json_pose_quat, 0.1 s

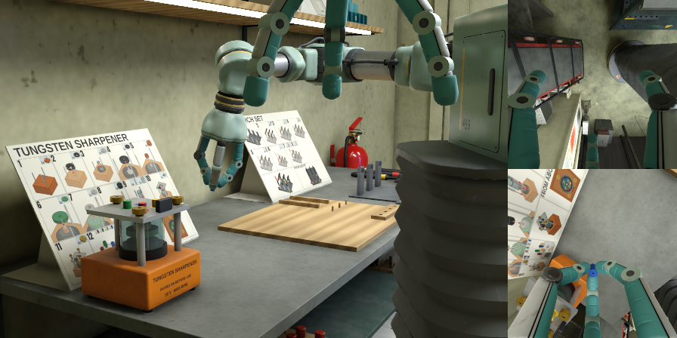R 513 -322 186, 22 -12 -97, -86 46 -25, 9, tips 0 -12 146, 12 6 146, -10 6 146. L 346 358 387, 0 0 -100, 0 -100 0, 142, tips 0 82 147, 71 -41 147, -71 -41 147. Base. Camera 411 849 397, 2 -99 -16, -100 -2 0
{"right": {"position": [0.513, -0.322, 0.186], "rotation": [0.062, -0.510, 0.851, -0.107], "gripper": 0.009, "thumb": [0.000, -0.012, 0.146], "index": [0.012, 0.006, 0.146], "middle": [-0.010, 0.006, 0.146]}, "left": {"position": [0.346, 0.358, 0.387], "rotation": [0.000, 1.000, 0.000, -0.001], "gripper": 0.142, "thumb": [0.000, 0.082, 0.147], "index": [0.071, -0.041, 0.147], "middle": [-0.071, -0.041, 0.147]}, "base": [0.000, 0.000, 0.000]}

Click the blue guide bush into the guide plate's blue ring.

{"right": {"position": [0.564, -0.270, 0.198], "rotation": [0.073, -0.509, 0.849, -0.119], "gripper": 0.000, "thumb": [0.000, -0.006, 0.143], "index": [0.003, 0.001, 0.142], "middle": [-0.003, 0.003, 0.143]}}
